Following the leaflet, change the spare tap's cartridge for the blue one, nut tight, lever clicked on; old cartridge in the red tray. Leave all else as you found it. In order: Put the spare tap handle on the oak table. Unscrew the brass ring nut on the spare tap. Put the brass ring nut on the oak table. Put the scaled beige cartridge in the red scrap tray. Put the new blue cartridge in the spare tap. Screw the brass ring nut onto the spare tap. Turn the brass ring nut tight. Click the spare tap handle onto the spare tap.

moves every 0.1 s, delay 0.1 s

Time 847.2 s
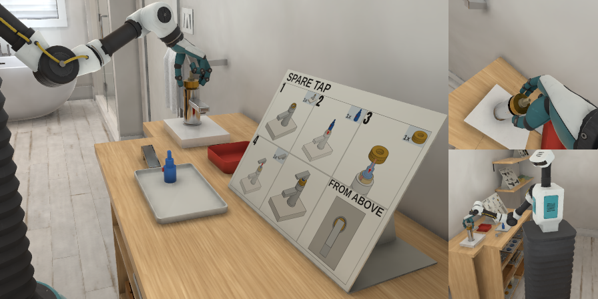C520 R475569592499600501590500544054t515512625i524581625m506581626r490540566l478539559e391549541

R499499501498561500500
R499498501498557500500
R498497500499553500500t500501500i500499500m500498500
R497497500499547500500t500505500i500495500m500495500
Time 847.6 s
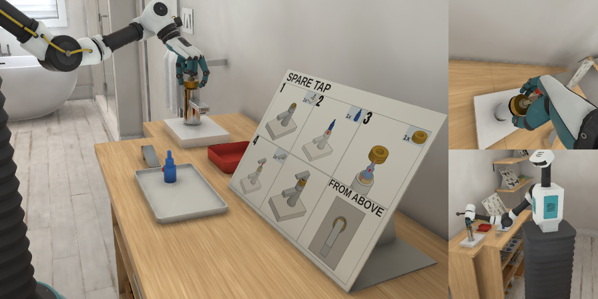C520 R475569592500600501592500461054t515512625i524581625m506581626r490540566l478539560e389541559

R498497500499538500500m500495500
R498498500499518500500t499505500i500495500m500495500
R498498499500493500500t499504500i500495500m500496500
R498498499500471501500t500507499i499497500m500496499
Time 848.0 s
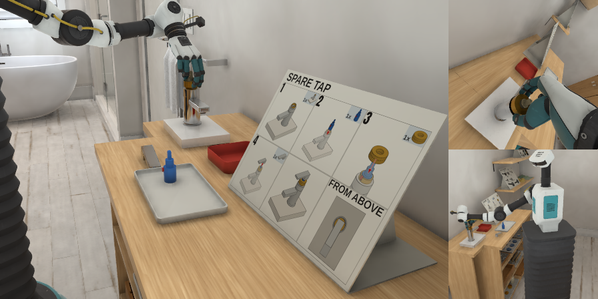C520 R476569592500600500553500415045t515516625i524576625m506576626r490540566l478539560e394527569

R498498499500458500500t501519496i499492498m500491497r500500497l501501498
R498498499500452500500t502526493i498489497m500488495
R498498499500447500500t501522495i499490498m500490497r500500497l501501497
R499497499500441500500i499489498m500489497r500500497
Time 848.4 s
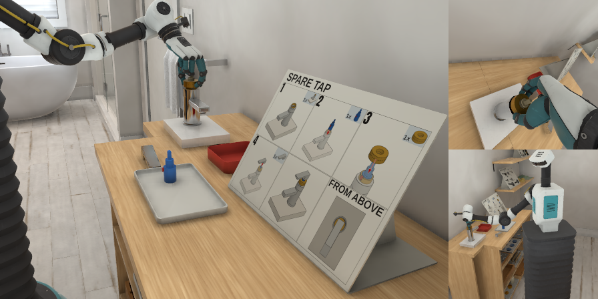C520 R475569592500600500587501452040t516519624i524574625m506575625r490540564l479540558e389541560

R499497499500438499500t499519496i499490499r500500497l500500498
R499497499501437499500t499517497i499491499m500490498r500500497l500500498
R499497499501438500500t498516497m500491498r500500497l500500498
R499498500501439500500t498513498i499493499m500492499l500501498
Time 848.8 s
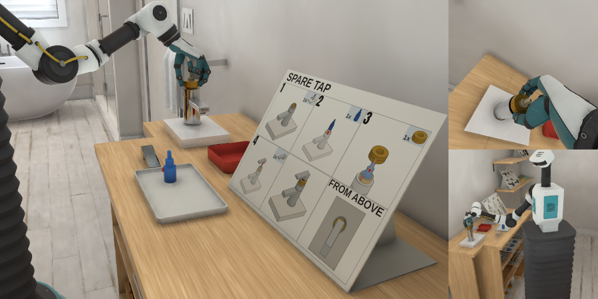C520 R475569592500600499595500533040t517519624i524574625m506574625r490540560l479540555e390549542

R499498500501443500500t498512498i499494499m500493498r500501497l500501498
R499497499501446501500t498511498m500494498l500501498
R499498499500450501500t498510498i499495499l500501498
R499497499501454500500r499501499
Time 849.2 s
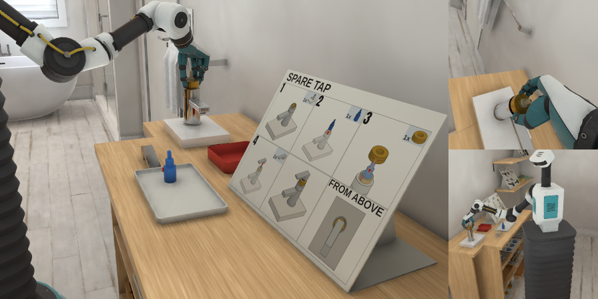C520 R475569592500600499542501591041t516519625i524574625m506575625r490541557l478541552e401542531

R499497499501458500500t498511498i499494499
R500497499501463501500t499506499i500497499m500497499r500501500
R499497499500471501500t500501500i500499500m500499500r501499500
R499497500500477500500t500498500i500502500m500502500
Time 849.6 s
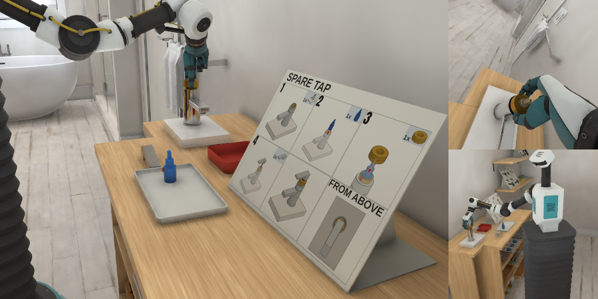C520 R475569592501600500490500600041t516518624i524575625m506575625r490542556l478542551e409529539

R498497500500484500500t499496500i500504500m500504500
R497497499500498500500t499494500i500505500m500506500r500499502l500499501
R497498499500511500500m500504500r499499506l501498505
R497498498500519500500t499498500r499500505l500499503
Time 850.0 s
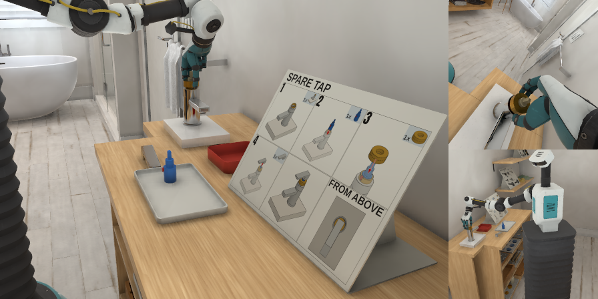C520 R476569592500600500464500593050t516514624i524579625m506579625r491540557l478542551e412519545

R497497499500527500500r500500503l501498503
R497498500500535500500r500500502l501498503
R497499501500539500500t500501500r500500502
R498498501500544500500r500500502l500500502
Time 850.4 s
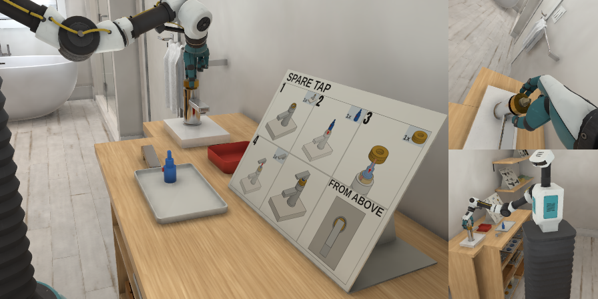C520 R475569592500600500499500600054t515512624i524581625m506581625r490540562l479539556e407533535

R498499501500548500500i499500500r500500502
R498499501501553500500r500500502l500500501
R498499500500556500500l500500501
R498498500500560500500l500500501
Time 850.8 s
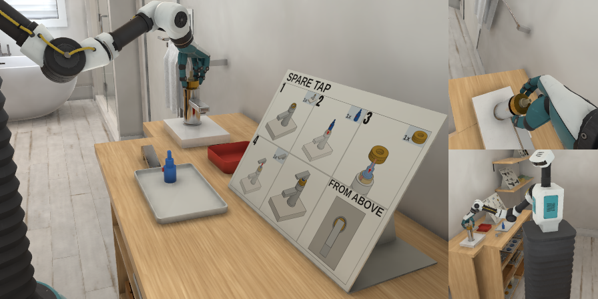C520 R475569592500600500560500580053t515513624i524581625m506581625r490540565l479539558e398545532

R499498501499561500500
R499499501499563500500
R499498501499562500500
R498498501499561500500
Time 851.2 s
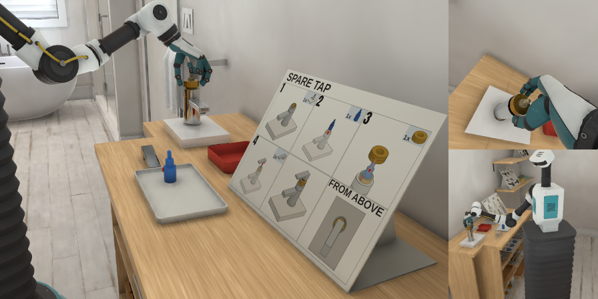C520 R475569592499600501598500519053t515513624i523581625m506581625r490540566l479539559e389548547

R498498500499556500500
R498498500498552500500t500504500i500497500m501497500
R498498500498545500500t500505500i500495500m501495500
R498497500499536500500t500505500m500495500
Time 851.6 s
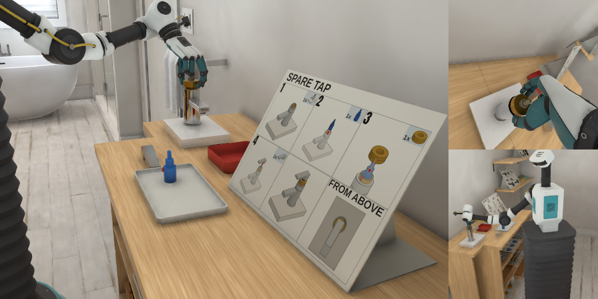C520 R475569592500600501576501435052t515514624i523581625m506580625r490540566l479539559e391537563

R498497499500513500500t500504500i500495500m500495500
R498497499500488500500t500502500i500499500m500499500
R498498499500468500500t501515497i500494499m500493498r500501499l500501499
R498498499500457500500t501527493i499488498m500488496r500500497l501500497
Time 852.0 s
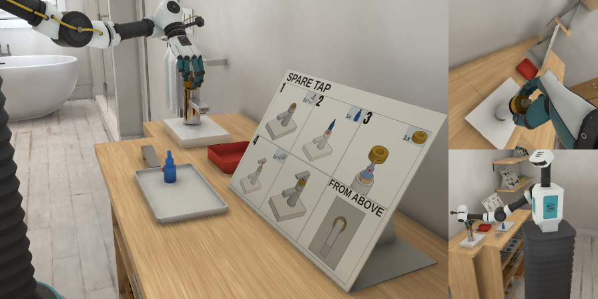C520 R475569592500600500556500417044t515517625i523575625m506576626r490540566l479539559e393530568

R498498499500451500500t501528493i499488498m500487496l501501497
R499498499500445500500t500526493i499487497m499486496r500500497
R499498499500440500500t499523495i499488498m499487497r500500497l501500498
R499498499500438499500t499520495i499490498m500489497r500500497l500500498
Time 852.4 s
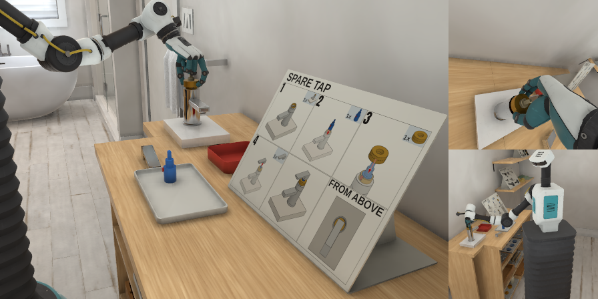C520 R475569592499600500593501463040t517519624i524574625m507575625r490540563l479539556e388545555

R499498499500437499500t499518496i499492499m500491498r500500497l500500498
R499498499501437500500t498515497i499494499m500492498r500500497l500500498
R499498499501440501500t498514497m500493498r500501497l500501498
R499498499501444500500t498513498i499494499l500501498
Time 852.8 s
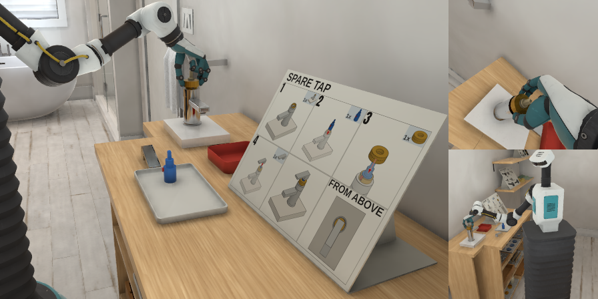C520 R475569592500600499583501556041t517519624i524574625m506575625r491540559l479540553e393548537

R499498499501446500500
R499498499501450500500t497513498r499501499l500501499
R499498499501455501500
R500498499500459501500
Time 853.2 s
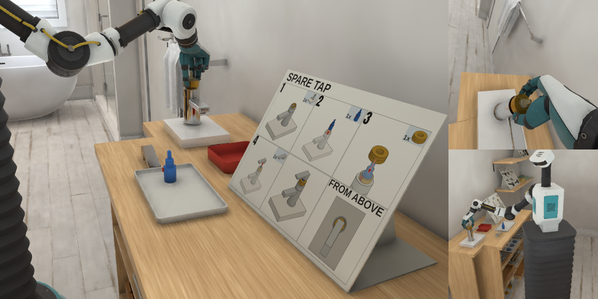C520 R475569592500600499523501597041t516518624i524574625m506575625r490541557l479541551e404538532

R500498499500465500500t499506499i500497499m500497499
R500497500501472500500t501500500i500501500m500500501r501500500
R499498499501477500500t500497500i500502500m500502500
R498498499500483500500t499496500i500504500m500504500
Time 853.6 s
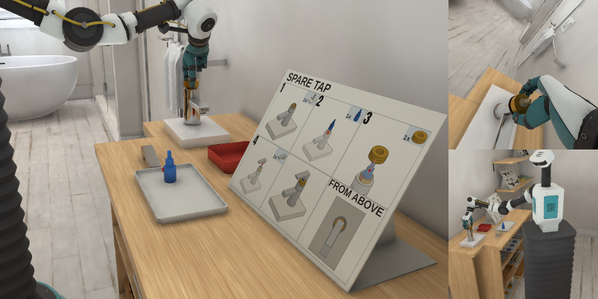C520 R475569592500600500474500597043t517518624i524576625m507576625r490542556l478541551e411524542

Rt499495500i500504500m500505499r500499502l500499501
R496496500500497500500t499496500i500504500r499499504l500499503
Rt499498500i500502500m500501500l500499503
R497497500500500500500r500500506l501499506
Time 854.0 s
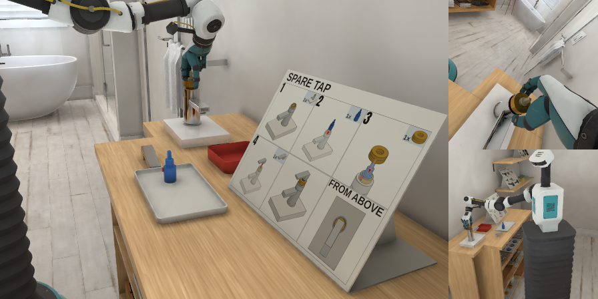C520 R476569592500600500459500591053t516513625i524581625m507581625r491540558l478541552e413516547

R497498500i500499500r500500505l501499504
R498498500500501500500r500500504l500500503
R497498500500507500500r500500502l500500502
R498498499500514500500
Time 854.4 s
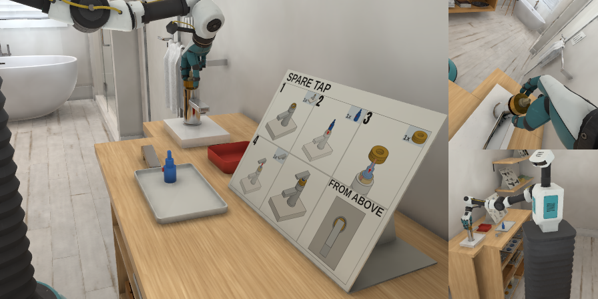C520 R476569592500600500460500591054t516512624i524581625m507581625r490540565l479539558e413515547

R497498498500519500500r500500501
R498498498500525500500
R497498500500533500500
R497498501500538500500
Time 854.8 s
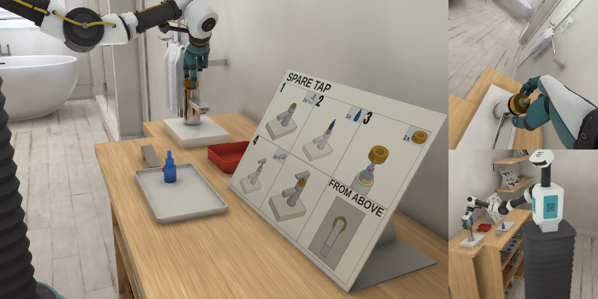C520 R476569592500600500484500599053t516512624i524581625m507581625r490540566l479539559e409528539

R497498501500543500500
R498499500500548500500
R498499500500552500500
R498498501500555500500
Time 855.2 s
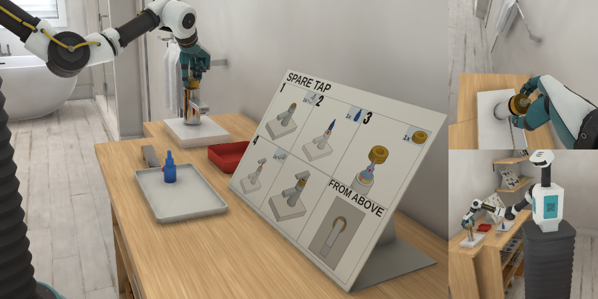C520 R475569592500600499541501591053t516512624i524581625m507581625r490540566l479539559e401542531

R499498501500559500500
R499499501500561499500
R499499501499562499500
R498498501499562500500
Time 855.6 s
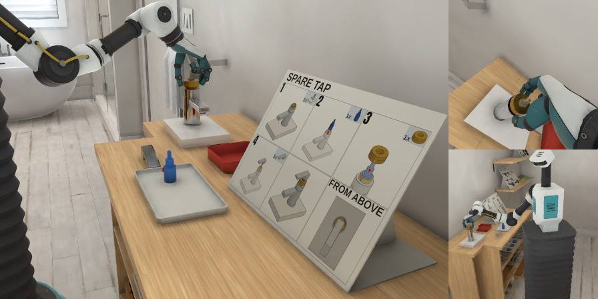C520 R475569592499600501594500534053t516512624i524581625m507581625r490540566l479539559e391549541

R498498500499562500500
R498498500499557500500
R498498500498553501500t499501500i500499500m500499500
R498498500498547501500t499505500i500495500m500495500
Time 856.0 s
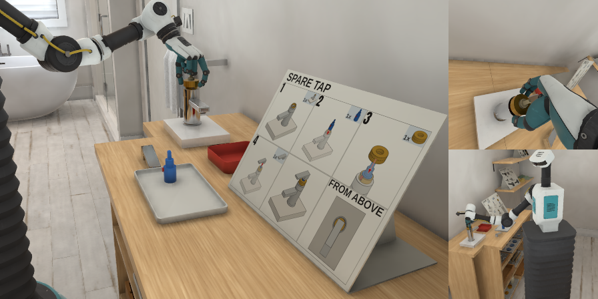C520 R475569592500600501588500453053t516512624i524581625m507581625r490540566l479539559e389542559

R498497500499539500500
R498497500500518500500t500505500i500495500m500495500
R498497499500492500500t500504500i500496500m500496500
R498498499500471500500t500501500i499500500m500499500
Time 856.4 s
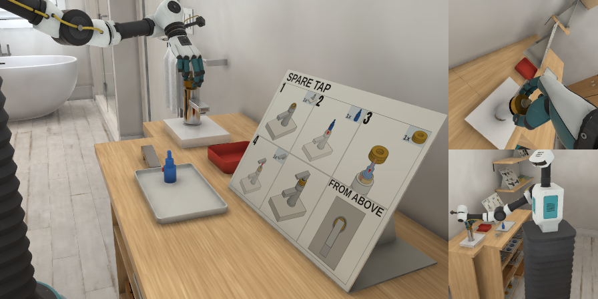C520 R475569592500600500553500415045t515516625i524576625m507576625r490540566l479539559e394527569

R498498499500459500500t501513498i499495499m500494498r500500499l500500499
R498498499500453500500t501525494i499489498m499489497r500500497l500500497
R498498499500446500500t501528492i499487497m499488496l501500497
R499498499500441499500t500524494i499488498m500489497r500500497
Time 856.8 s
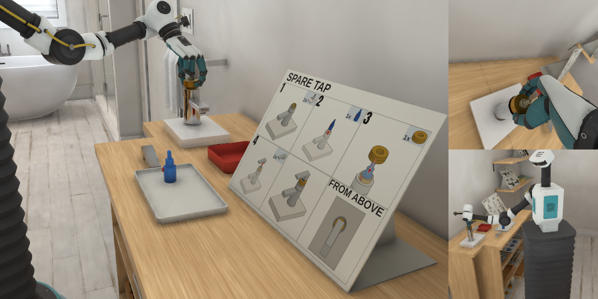C520 R475569592499600500583501445042t516518625i523575625m506575625r490540565l479539559e389541560

R499498499500438499500t499522495m500488497r500500497l501501498
R499498499500437500500t499520495i499489498m500490497l500500498
R499498499500438500500t498518497i499490499m500491498r500500497l500500498
R499498499501440500500t498515497i499492499m500492498l500500498
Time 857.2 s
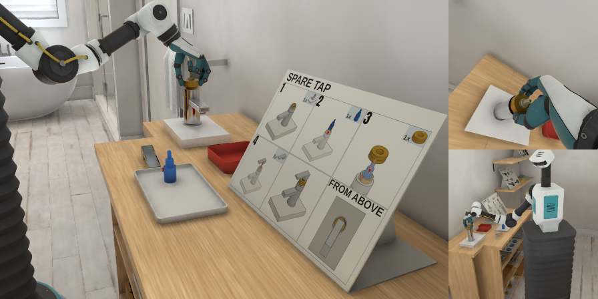C520 R475569592500600499594501533041t516519624i524574625m506575625r490540561l479540555e390549542

R499498499501443500500t498514498r500501497l500501498
R499498499501445501500t498513498i499493499m500493499l500501498
R499498499501449501500t498512498m500494499r500501498
R499498499501455501500t498511498i499494499l500501499
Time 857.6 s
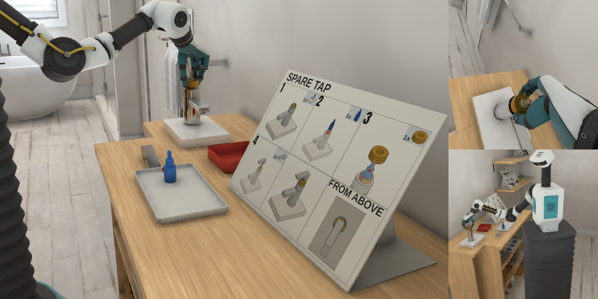C520 R475569592500600499542501591041t515518625i524574625m506575625r490541558l479541552e401542531

R500498499501459501500r499501499l500501499
R500498499500463500500t499506499i500497499m500497499r500501500
R499498499500470500500t500501500i500499500m500499500r500500501l500499500
R499498500500477500500t499498500i500502500m500502500
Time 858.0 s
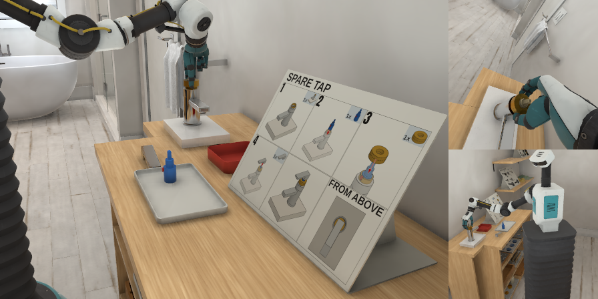C520 R475569592500600500485500599042t516518624i524575625m506575626r490542557l478542551e409529539

R499498500500485501500t499496500i500503500m500504500r500499500l500499501
R498498499500499501500t499494500i500505500m500506500r500499501l500500501
R497497499500511500500t500496500i500505500m500504500r500500502l500500502
R496498498500519500500i500503500r500499506l501499505
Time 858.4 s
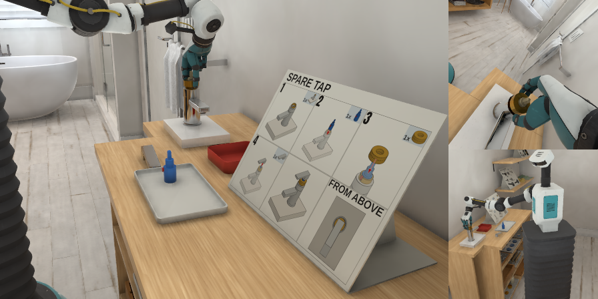C520 R476569592500600500463500593048t515515624i524578625m507578626r490541558l478541552e412518546

R497497499500528500500i499500500l501499503
R497498500500536500500r500500504
R497498501500540500500t500501500i500499500r500500502l500500502
R498498501500545500500r500500502
